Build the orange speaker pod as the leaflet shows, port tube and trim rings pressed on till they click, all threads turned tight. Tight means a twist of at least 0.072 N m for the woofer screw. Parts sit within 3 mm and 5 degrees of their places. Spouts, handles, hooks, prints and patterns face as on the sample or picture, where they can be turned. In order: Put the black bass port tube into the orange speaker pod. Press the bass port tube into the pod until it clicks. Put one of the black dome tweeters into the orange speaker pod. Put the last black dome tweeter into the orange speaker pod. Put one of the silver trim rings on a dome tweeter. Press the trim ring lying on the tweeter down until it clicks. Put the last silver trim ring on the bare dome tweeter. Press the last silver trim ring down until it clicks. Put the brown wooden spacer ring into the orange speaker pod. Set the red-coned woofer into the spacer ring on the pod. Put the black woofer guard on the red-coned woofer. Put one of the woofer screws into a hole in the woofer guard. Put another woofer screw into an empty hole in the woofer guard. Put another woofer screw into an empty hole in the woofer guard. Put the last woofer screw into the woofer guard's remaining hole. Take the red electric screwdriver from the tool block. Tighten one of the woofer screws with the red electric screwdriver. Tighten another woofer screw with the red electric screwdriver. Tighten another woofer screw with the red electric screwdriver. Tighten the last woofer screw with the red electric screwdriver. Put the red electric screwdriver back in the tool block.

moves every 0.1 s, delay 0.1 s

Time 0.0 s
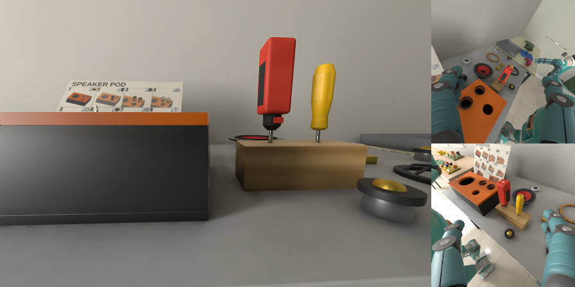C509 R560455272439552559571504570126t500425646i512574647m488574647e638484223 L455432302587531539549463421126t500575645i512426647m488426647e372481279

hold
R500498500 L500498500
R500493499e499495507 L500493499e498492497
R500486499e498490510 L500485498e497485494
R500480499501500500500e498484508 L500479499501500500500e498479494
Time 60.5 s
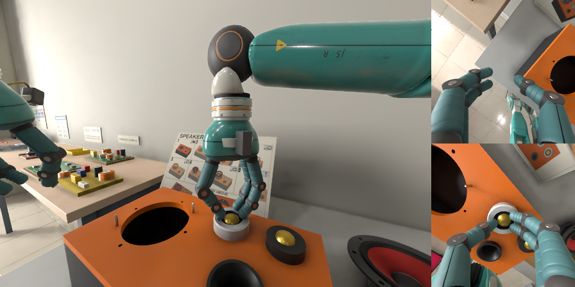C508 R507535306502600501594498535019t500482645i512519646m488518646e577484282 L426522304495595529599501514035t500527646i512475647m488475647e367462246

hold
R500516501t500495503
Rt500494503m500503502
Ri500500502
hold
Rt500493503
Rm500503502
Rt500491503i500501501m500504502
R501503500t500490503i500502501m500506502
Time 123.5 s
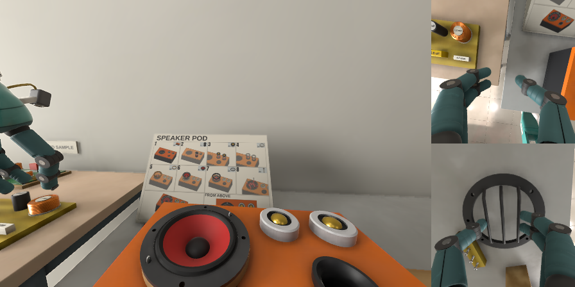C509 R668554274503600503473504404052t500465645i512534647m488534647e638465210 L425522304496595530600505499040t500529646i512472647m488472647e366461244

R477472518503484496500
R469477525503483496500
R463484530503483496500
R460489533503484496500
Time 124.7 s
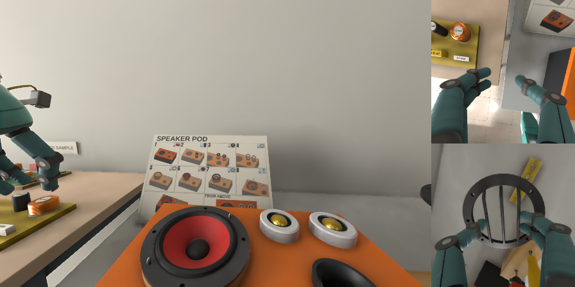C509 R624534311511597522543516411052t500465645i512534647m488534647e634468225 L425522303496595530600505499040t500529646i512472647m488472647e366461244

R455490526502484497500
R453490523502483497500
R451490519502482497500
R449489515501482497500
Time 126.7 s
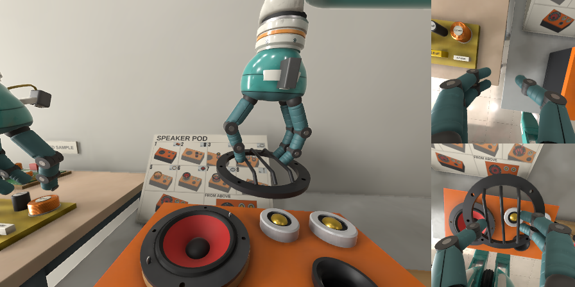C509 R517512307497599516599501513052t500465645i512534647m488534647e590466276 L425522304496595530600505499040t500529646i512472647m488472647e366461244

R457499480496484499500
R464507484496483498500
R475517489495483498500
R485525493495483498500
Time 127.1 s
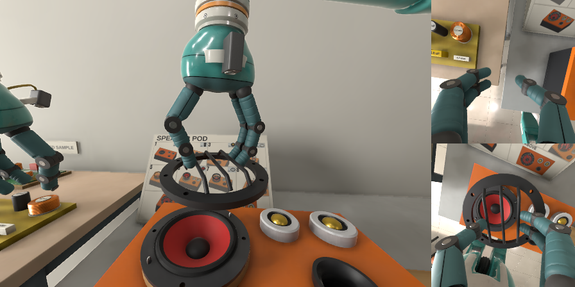C509 R499512298497600509593500536052t500465645i512534647m488534647e573465281 L425522304496595530600505499040t500529646i512472647m488472647e366461244

R493530497496484499500
R497529499497486499500
R499524500497489499500
R500516500498492499500
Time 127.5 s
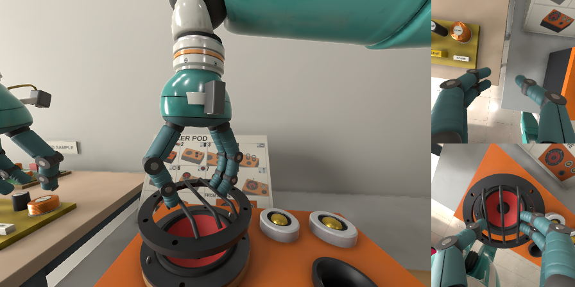C509 R494523296498600501582501557052t500465645i512534647m488534647e569472282 L425522304496595530600505499040t500529646i512472647m488472647e366461244

R500508500
R500502500
hold
hold
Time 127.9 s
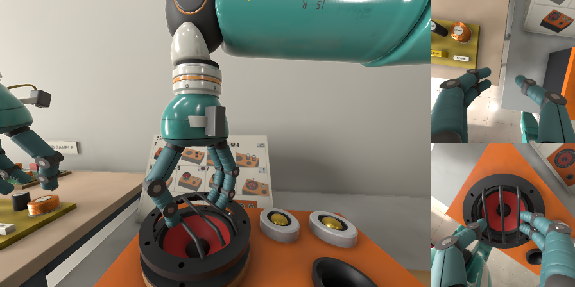C509 R494528296499600499578501563052t500465645i512534647m488534647e568475282 L425522304496595530600505499040t500529646i512472647m488472647e366461244

R500501500
R500503501499500500500
R500505501498500500500
R500505501498500500500
R500505501
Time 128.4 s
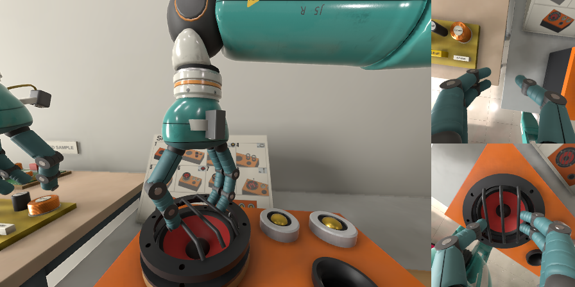C509 R494529296499600498578502563052t500465645i512534647m488534647e568476282 L425522304496595530600505499040t500529646i512472647m488472647e366461244

R500505501499500499500
R500505500
R500505500500500500500
R500505500
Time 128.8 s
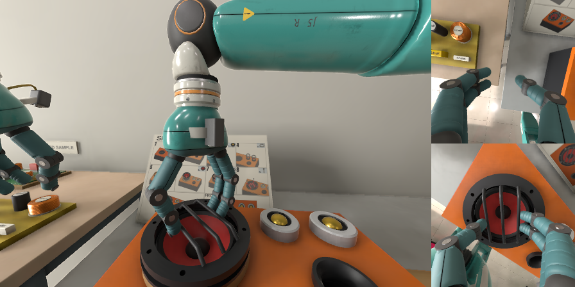C509 R494532296500600496578503563052t500465645i512534647m488534647e567477282 L425522304496595530600505499040t500529646i512472647m488472647e366461244

R501505500
R500504500
R500499500
hold
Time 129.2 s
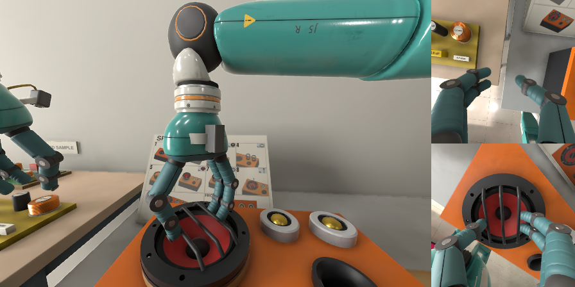C509 R494533296499600497578503563052t500465645i512534646m488534647e567478282 L425522304496595530600505499040t500529646i512472647m488472647e366461244

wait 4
Rt500506499i500496499m500496499
Rt500501500i500499500m500499500
Rt500499500i500501500m500501500
Rt500497500i500503500m500503500
Rt500496500i500504500m500504500
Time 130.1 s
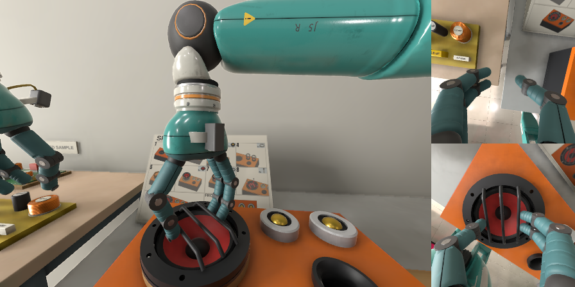C509 R494533296500600496578503563056t500462645i512536647m488536647e567478282 L425522304496595530600505499040t500529646i512472647m488472647e366461244

Rt500494500i500507500m500507500
hold
Ri500504500m500504500
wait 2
R501496500
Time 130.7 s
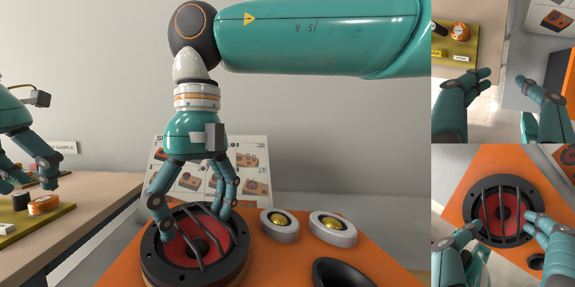C509 R494533296500600496578503563068t500457645i512542647m488542647e567478282 L425522304496595530600505499040t500529646i512472647m488472647e366461244

R501487500500501500500
R505477503501503500500t500508500i500492500m500493500
R515472507503507501500t500512500i500488500m500488500
R526478512504511502500t500512500i500488500m500488500
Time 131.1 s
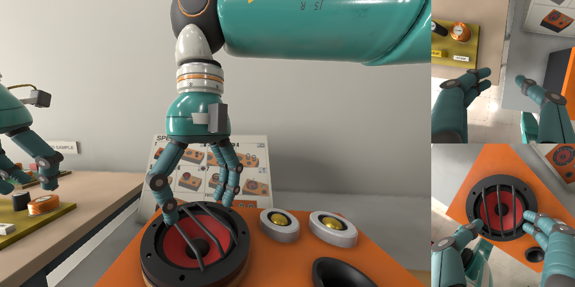C509 R496526297499600498580502560062t500460646i512539647m488539647e568475282 L425522304496595530600505499040t500529646i512472647m488472647e366461244

R538493517505514502500t500512500i500488500m500488500
R544506521506516502500t500512500i500488500m500488500
R545511522507517502500t500512500i500488500m500487500
R545512521507517502500t500502500i500499500m500498500
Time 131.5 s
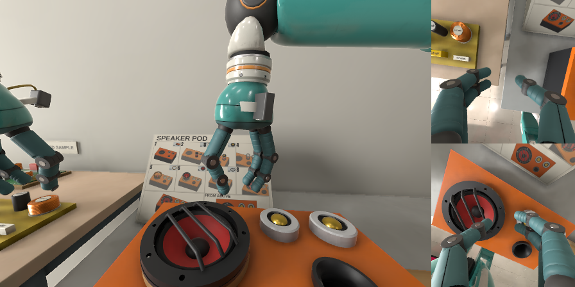C509 R512524305496600507591500542032t500475646i512524647m488525647e583472278 L425522304496595530600505499040t500529646i512472647m488472647e366461244

R545512521507517502500t500505499i500496499m500496499
R545511521506517503500t500504500i500495500m500495500
R546512520506517502500t500505499i500496499m500496499
R547512519506517502500t500506498i500495499m500495499
